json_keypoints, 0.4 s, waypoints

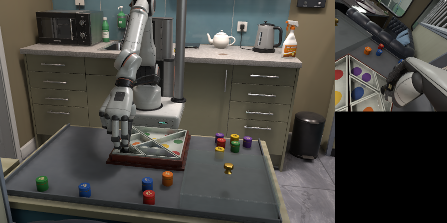R 650 44 855, 0 0 -100, 100 -3 0, 26, tips 22 42 176, 34 89 178, 9 90 178, -14 60 79, -31 60 72. Base. Camera 1637 336 1363, -93 -13 -36, -15 99 2
{"arm": {"points": [650.2, 44.0, 975.0, 626.8, 45.2, 855.1, 672.7, 43.7, 854.9], "thumb": [21.7, 42.5, 176.2], "index": [33.5, 89.0, 177.9], "middle": [9.1, 90.4, 177.6], "ring": [-14.1, 60.5, 79.3], "little": [-31.3, 59.9, 72.1]}, "base": [0.0, 0.0, 0.000]}

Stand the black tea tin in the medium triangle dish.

{"arm": {"points": [649.9, 44.4, 966.9, 634.7, 44.7, 846.8, 665.7, 43.5, 846.9], "thumb": [22.4, 52.2, 173.9], "index": [32.9, 85.1, 176.9], "middle": [9.0, 85.6, 175.8], "ring": [-14.2, 60.8, 78.9], "little": [-30.8, 59.8, 72.1]}}
